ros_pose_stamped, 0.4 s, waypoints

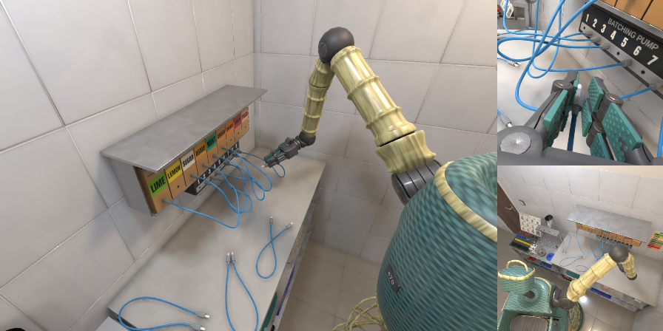R 512 -667 259, 81 46 -36, 48 -87 -1, 16. Base. Camera 502 318 919, 10 -81 -57, -99 -10 -2
pose: {position: {x: 0.5116, y: -0.6665, z: 0.2586}, orientation: {x: -0.800, y: -0.203, z: -0.545, w: 0.146}}
gripper: {position: 0.0159}
base: {forward: 0.0000, left: 0.0000, turn_left: 0.000}

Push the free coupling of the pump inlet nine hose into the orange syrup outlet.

pose: {position: {x: 0.5700, y: -0.6582, z: 0.3324}, orientation: {x: -0.829, y: -0.014, z: -0.559, w: 0.012}}
gripper: {position: 0.0005}
base: {forward: 0.0001, left: 0.0000, turn_left: 0.000}
